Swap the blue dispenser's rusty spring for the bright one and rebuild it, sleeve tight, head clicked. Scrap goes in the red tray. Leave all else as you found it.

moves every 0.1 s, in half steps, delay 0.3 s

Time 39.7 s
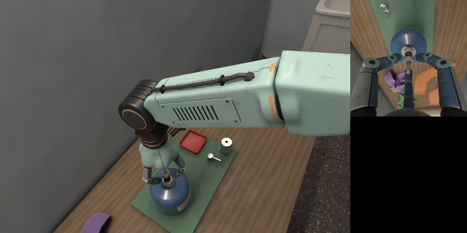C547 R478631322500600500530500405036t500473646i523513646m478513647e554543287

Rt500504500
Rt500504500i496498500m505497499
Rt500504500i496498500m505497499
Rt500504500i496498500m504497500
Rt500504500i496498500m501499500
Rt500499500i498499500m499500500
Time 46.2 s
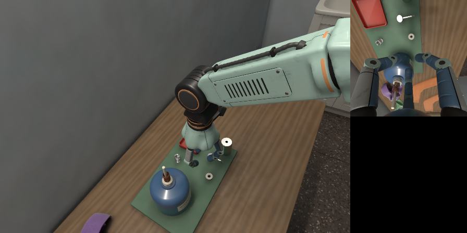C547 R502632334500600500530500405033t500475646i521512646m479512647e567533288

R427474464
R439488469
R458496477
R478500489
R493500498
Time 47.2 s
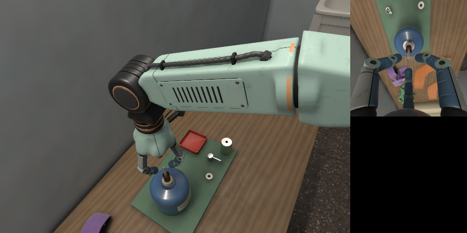C547 R478618322500600500530500405033t500475646i521512646m479512647e556540286

R500566500i500500501
R500554500i501500500
R500540500i500500499
R500520500
hold
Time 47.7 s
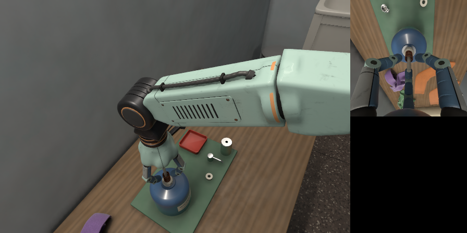C547 R478631322500600500530500405032t500476646i521512647m480512647e554543287

hold
Rt500505500i496498500m504497500
hold
Rt500505500m504497500
Rt500505500i496498500m504497500
Rt500505500m504498500
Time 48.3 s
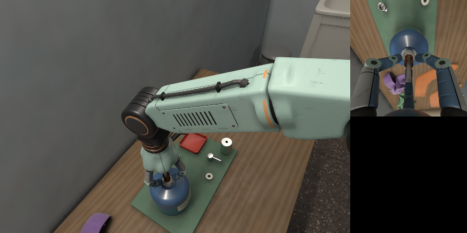C547 R478635322500600500530500405030t500477646i520512646m480512647e553544287

Rt500505500i496498500m505498500
Rt500501500i496498500m505498500
Rt500502498i497498498m504498497
Rt500506497i493496496m508495495
Rt500509495i489494493m511494493
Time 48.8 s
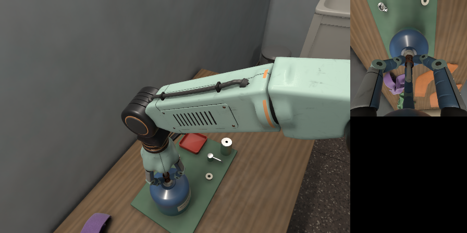C547 R478635322500600500530500405017t500485647i516509647m486508647e553544287

Ri490494494m510494494
Rt500508496i490495495
hold
Rm509494495
hold
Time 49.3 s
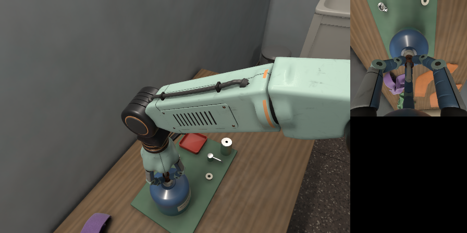C547 R478635322500600500530500405015t500486646i515508646m487508646e553544287

R500496500
R500480500
R500458500
R500432500
R500416500
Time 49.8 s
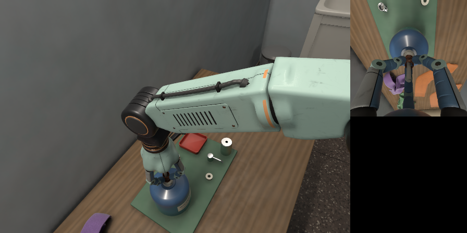C547 R478635322500600500530500405015t500486646i514508646m487507646e553544287

R503426503
R506446511
R513470533
R521484555
R529498577
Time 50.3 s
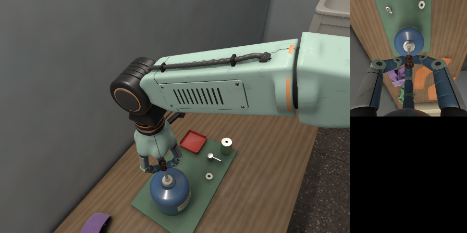C547 R478617322499600500530500405015t500486646i514508646m487507646e556540286

R535506595
R539518600
R536526596
R535538592
R533548589
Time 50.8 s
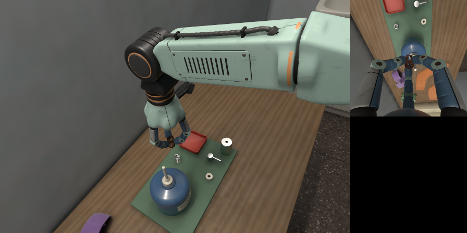C547 R485614339500600500530500405015t500486646i514508646m487507646e558542293

R531562580
R527574568
R521588555
R515594542
R510600528
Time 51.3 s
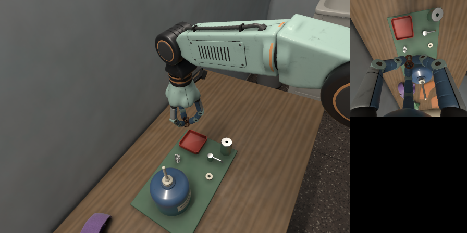C547 R495625364500600499530499405015t500486646i514508646m487507646e558549306

R507598518
R503580507
R500556503
R500526500
R502510499
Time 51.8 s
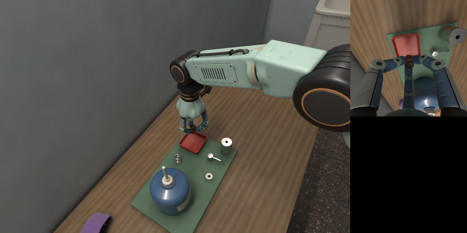C547 R499651374500600499530499405015t500486646i514508646m487507646e555560314

hold
hold
R500512500
R500524500
R500528500
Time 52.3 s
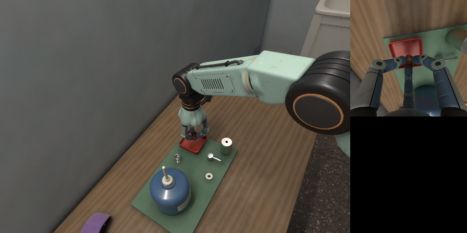C547 R499658374500600500530500405015t500486646i514508646m487507646e554563316

R498526501
R498522501
R500516500
hold
R500502500
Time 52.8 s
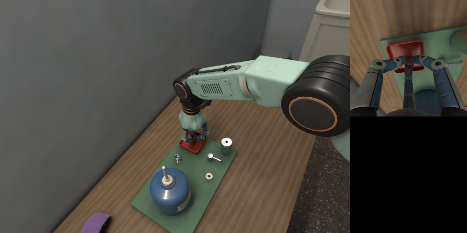C547 R499664374500600500530500405015t500486646i514508646m487507646e553565317

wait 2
Rt500506498i493495497m507495497
Rt500502499i498498499m502498499
Rt500499500i501501500m499501500
Rt500497500i503502500m497502500
Rt500496500i504502500m496502500
Ri503502500
Rt500496500i501501500m497502500
hold
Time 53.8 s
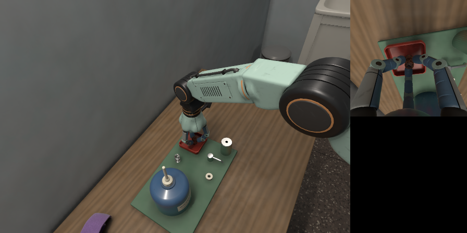C547 R499666374500600500530500405018t500484646i516509646m485508646e553566317

Ri501500500
Rt500499500m499501500
Ri501500501
Rt500499501
hold
R500496500t500498500i501501500m498501500
R500484500t500498500
R499470498t500497500i502502500m497501501
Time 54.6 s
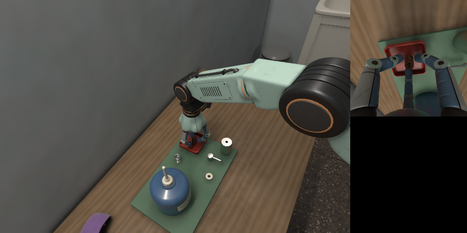C547 R499666374500600500530500405029t500478647i520511647m481511646e553566317

R496466495i502501500m498501500
R491472489i502501500
R475482472
R458490454
R447496440
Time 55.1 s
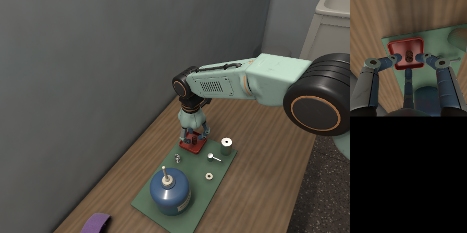C547 R498660374500600500530500405034t500475647i522513647m478512647e554564316

R444500437
R453502448
R467502465
R483502483
hold
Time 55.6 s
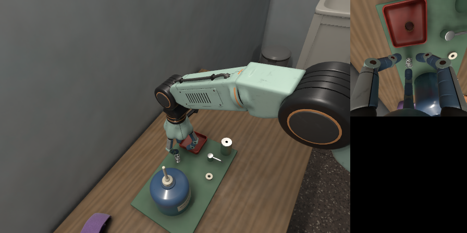C547 R486658360500600500530500405035t500474647i523513647m478513646e549563309

R500500500
hold
R500502500t500501500i499499500
R502518499m501500500
R502536496
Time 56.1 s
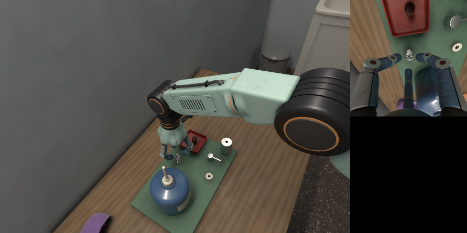C547 R483658357500600500530500405035t500474647i523513647m478513646e547564307

R500538497t500505498i495497498m505497498
R499532498t500501500i499500500m501499500
R500520500
hold
hold
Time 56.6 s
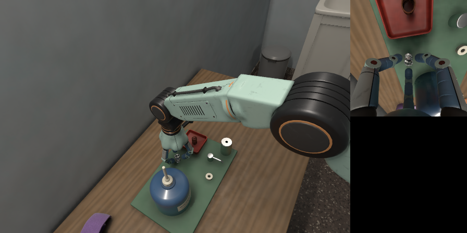C547 R483665356500600500530500405029t500478646i520511646m480512646e546566308

Rt500505500i496497500m503498501
hold
Rt500505500i496497500m504498500
Rt500505500i495498500m505497500
Rt500505500i495498500m505497500
Rt500505500i495498500m505497500
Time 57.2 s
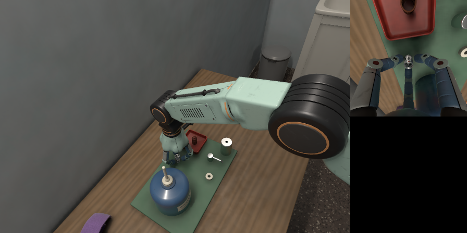C547 R483667356500600500530500405025t500480647i518510647m481511647e546567308

Rt500501499i498499499m502499499
Rt500504497i494496496m506497496
Rt500508496i490494494m510494494
Rt500509496i489493494m512493494
Ri489494494m511494494
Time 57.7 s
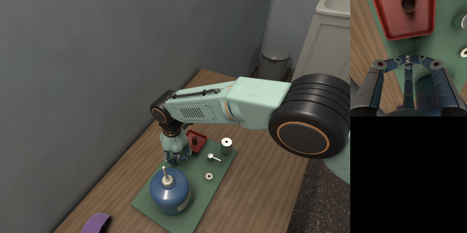C547 R483666356500600500530500405017t500484647i514508648m485508648e546567308

hold
hold
R500478500
R500454500
R500426497
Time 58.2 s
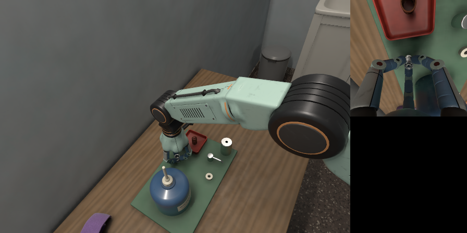C547 R483667356500600500530500405015t500485646i514507646m486508646e546567308

R499406493
R499394486
R497396477
R495398465
R495404453
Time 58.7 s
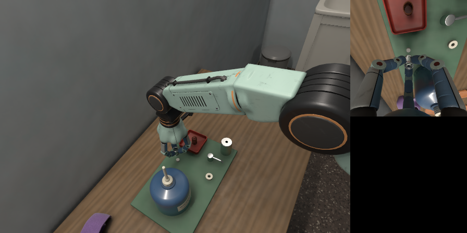C547 R483651356500600500530500405015t500485646i514507646m487508646e548560306

R493412437m510493495
R491424422
R488448412
R487464408
R491482422
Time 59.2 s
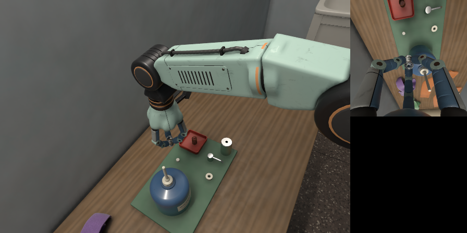C547 R481625344499600500530501405014t500485646i514507646m486508646e553548297

R493492444
R496498473
R498500491
hold
R500500500
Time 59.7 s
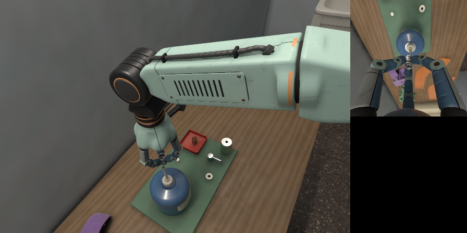C547 R479616324500600501530501405015t500485646i513507646m486508646e556540286

R500502500
R500508500
R500518500
R500524500
R500528500
R502540499
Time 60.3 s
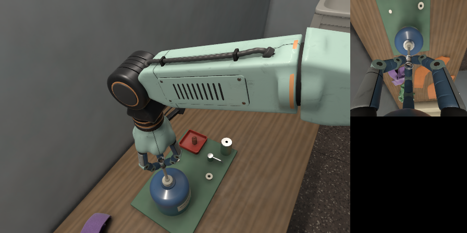C547 R478616322500600500530500405015t500485646i513507646m486508646e556540286

R500552500
R500554500
R499548498
R499538498
R500524500
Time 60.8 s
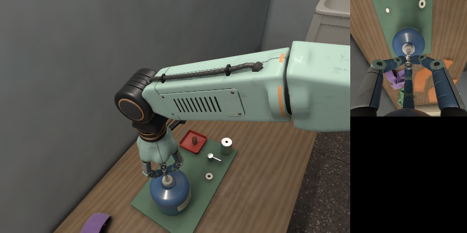C547 R479626322500600500530500405015t500485646i513507646m486508646e555542287

R500512500
R500504500
hold
hold
Rt500504498i495497498m505497498
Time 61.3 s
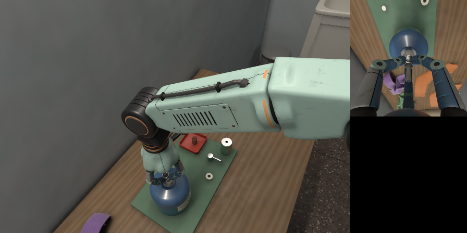C547 R478635322500600500530500405015t500485646i513507646m486508646e553544287

Rt500499500i499500500m501500500
Rt500498500i502501500m498501500
Rt500496500i504502500m496502500
Rt500494500i505503500m495503500
Rm496503500
hold
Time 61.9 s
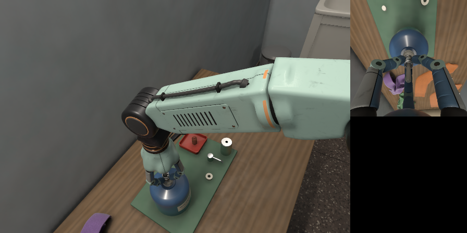C547 R478635322500600500530500405018t500483647i514508647m485508647e553544287

hold
hold
hold
R500480500
R500460500t500499500i501501500
R501438502
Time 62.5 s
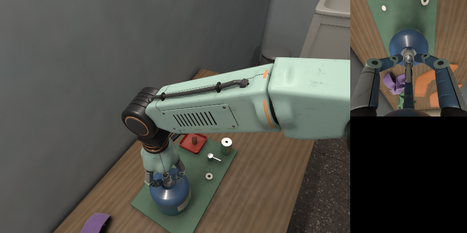C547 R478635322500600500530500405029t500477647i519511647m480512647e553544287

R503430500t500499500i501501500m499500500
R507440502t500499500
R515458509t500499500i501501500m499501500
R532476518t500499500m499501500
R551492528t500498500i502501500m498501500
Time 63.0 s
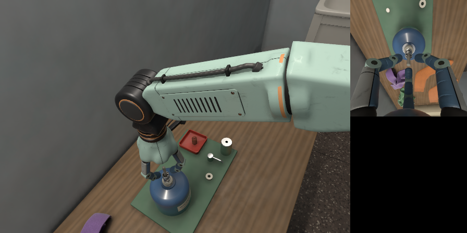C547 R479623322500600500530500405031t500477647i520512647m480512647e556541286

R570510536
R579526541t500498500i502501500m498501500
R575548540
R566566534t500499500
R551580528
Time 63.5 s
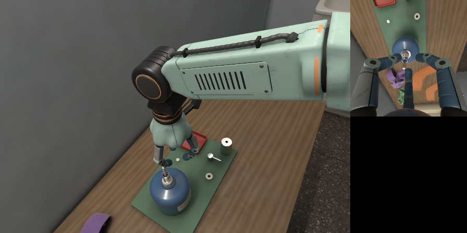C547 R489618328499600500530500405035t500474647i522513647m478513647e563535286

R540588522
R531598516
R522600511
R511596507
R505592503i501500500
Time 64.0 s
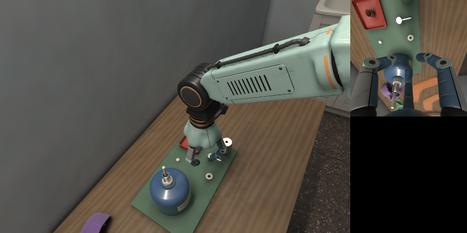C547 R506636336500600499530500405038t500473647i523514647m477513647e567533290

R504574502
R503552500
R500526500
hold
hold
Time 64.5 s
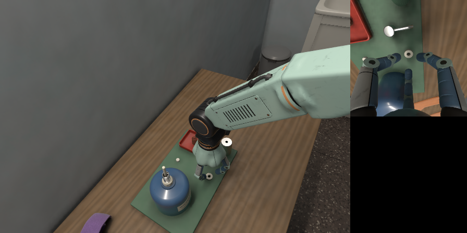C547 R510661338500600499530499405038t500473647i524514647m477513647e560542296

hold
R500512500t500501500i499499500m501500500
R500522500
R500526500
R500522500i499500500
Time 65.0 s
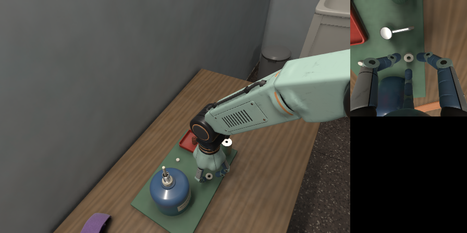C547 R510665338500600500530500405038t500473647i524514647m477513647e559543297

R502514499
hold
R500504500t500505500i495498500m505497500
hold
Rt500505500
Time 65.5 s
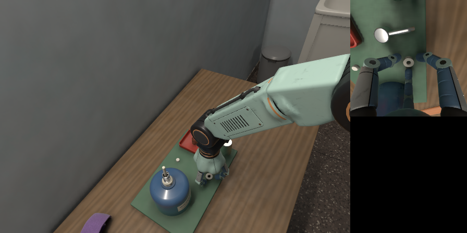C547 R510670338500600500530500405036t500474647i523512647m477513647e557546299

Rt500505500i495498500m506497499
Rt500505500i495497500m506497499
Rt500505500
Rt500505500i495497500m506496499
Rt500501500i500499500m502499500
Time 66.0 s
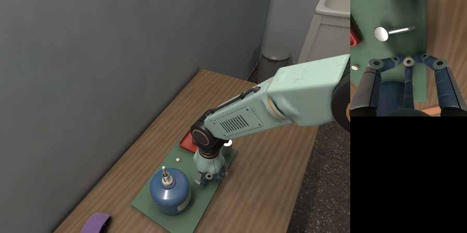C547 R509670338499600500530500405026t500481647i518510647m479512647e557546299

Rt500503498i496496498m504497498
Rt500506497i493494496m508496496
hold
Rm507496497
hold
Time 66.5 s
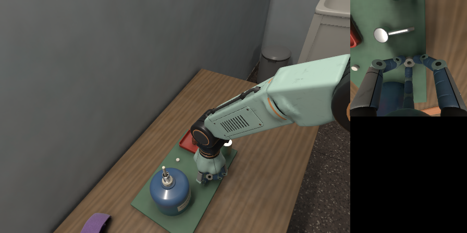C547 R510670338500600500530500405020t500484647i516510647m483510647e557546299

hold
R498486501
R498464501
R497438500
R496420498
R492410496
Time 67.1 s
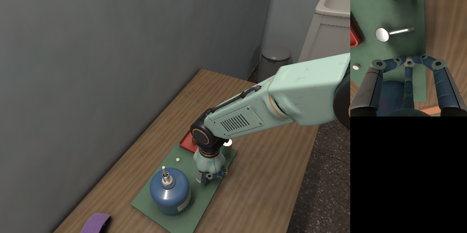C547 R510668338500600500530500405018t500485647i516509646m484509646e557545298

R487406493
R478406489
R470408485
R462412482i492496496
R453422476
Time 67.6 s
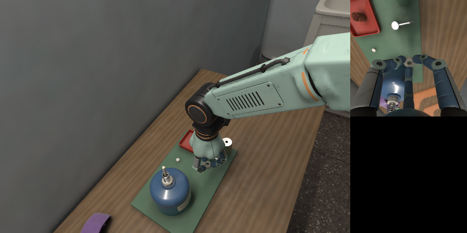C547 R507645337499600500530500405018t500485647i516509646m485509646e565536292

R439432469
R430444464
R426460462
R426476462
R441488471
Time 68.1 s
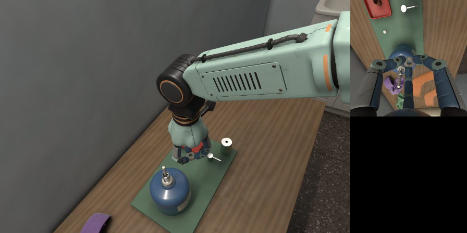C547 R494624330500600500530500405018t500485647i515509646m484509646e565534287

R458496480
R478500489
hold
hold
hold
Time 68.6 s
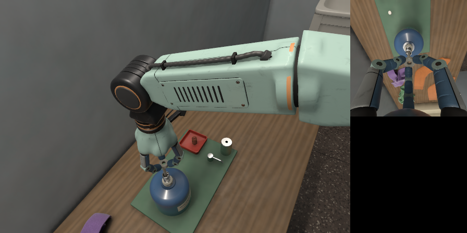C547 R478618323500600500530500405018t500485647i515510646m484509646e556540286

R500510500
R500518500
R500522500
R500524500
R500532500
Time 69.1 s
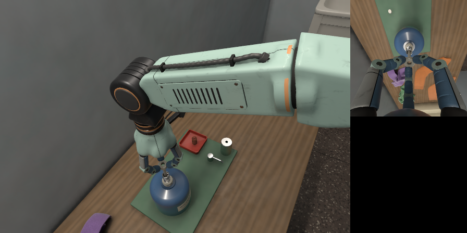C547 R478620323500600500530500405018t500485647i515509646m484509646e556541286

R500538500
R500534500
R500524500
R500512500i493495497m507498497
R500504500
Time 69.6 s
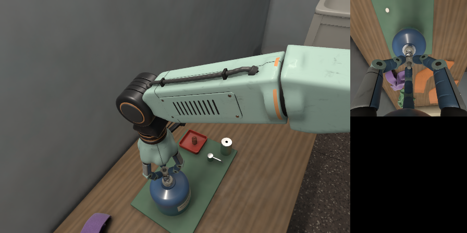C547 R478628323500600500530500405018t500485647i515509646m484509646e554542287

hold
hold
Rt500503499i496498499m503498499
Rt500501500i499500500m500499500
Rt500498500i502501500m498501500
